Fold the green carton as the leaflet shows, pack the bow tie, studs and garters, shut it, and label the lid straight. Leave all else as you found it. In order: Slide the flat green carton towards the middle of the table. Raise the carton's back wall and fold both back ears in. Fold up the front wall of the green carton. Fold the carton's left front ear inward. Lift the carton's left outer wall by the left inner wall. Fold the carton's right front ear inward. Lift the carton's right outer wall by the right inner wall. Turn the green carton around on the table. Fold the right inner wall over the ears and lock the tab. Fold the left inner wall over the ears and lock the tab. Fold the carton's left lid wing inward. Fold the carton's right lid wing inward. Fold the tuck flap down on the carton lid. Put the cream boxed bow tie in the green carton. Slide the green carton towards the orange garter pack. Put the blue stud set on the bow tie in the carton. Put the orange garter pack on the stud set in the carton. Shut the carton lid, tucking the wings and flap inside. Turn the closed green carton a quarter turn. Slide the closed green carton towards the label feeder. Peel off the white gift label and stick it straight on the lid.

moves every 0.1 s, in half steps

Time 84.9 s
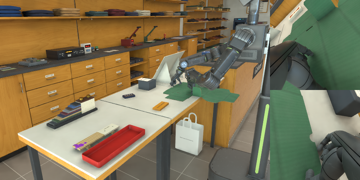C518 R588642716520598502402520493028t513511591i513566590m505536562r492534556l482533550e672573715 L612640669499600501463501407064t513513602i513410603m505463562r492466556l482467550e613592574

R519502484i501496500
R515502486 L502520497t502486504
R509496487 Li499502501
R506490487i501490499e501492508 Lt502485504
R508480486i502489499
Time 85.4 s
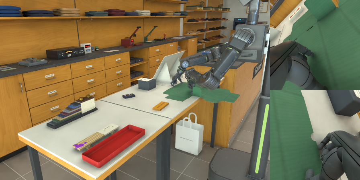C518 R589642716520598502402520494031t513511591i512572592m505536562r492534556l482533550e675574717 L612640669500600502463502407063t513513602i514411604m505463562r492466556l482467550e613592574

R508470486i502488498 Lt501484504
R512464484i502487497
R515460482i502486497 Lt501483504i498502500
R521456478i503486496
R523454482i500501500 Lt501482504i497502500
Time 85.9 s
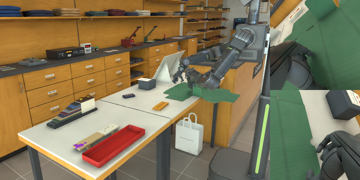C518 R592635713520598502402520493025t513511591i514560590m505536562r492534556l482533550e678572721 L612640668499600502463501407062t512512603i514411604m505463562r492466556l482467550e613592574

R525458481i499507502
R532462476i498508502
R538468473i499505501 Lt502481504
R542476468 Lt502481505
R549486466
